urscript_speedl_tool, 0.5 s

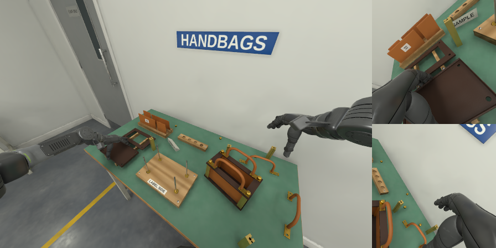R 324 306 314, 1 98 17, 4 -17 98, 96, tips 15 -12 123, 21 106 124, 4 106 125, -13 107 122, -28 104 102. L -398 576 489, 0 100 0, -54 0 -84, 96, tips 16 20 119, 21 -110 123, 4 -108 124, -12 -108 121, -28 -102 104. Base. Camera 1410, 0 61 79, 100 0 0

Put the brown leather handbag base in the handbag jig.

speedl(in_tool([0.000, 0.000, 0.000, 0.00, 0.00, 0.00]), a=5) # right
rq_move(0) # right
set_thumb([0.000, 0.000, 0.000]) # right
set_index([0.000, 0.000, 0.000]) # right
set_middle([0.000, 0.000, 0.000]) # right
set_ring([0.000, 0.000, 0.000]) # right
set_little([0.000, 0.000, 0.000]) # right
speedl(in_tool([0.001, 0.000, -0.041, 0.00, 0.00, 0.00]), a=5) # left
rq_move(0) # left
set_thumb([-0.001, 0.003, -0.001]) # left
set_index([0.000, 0.002, 0.000]) # left
set_middle([0.000, 0.003, 0.001]) # left
set_ring([0.000, 0.000, -0.001]) # left
set_little([0.000, 0.000, 0.000]) # left
set_base([0.000, 0.000, 0.000])
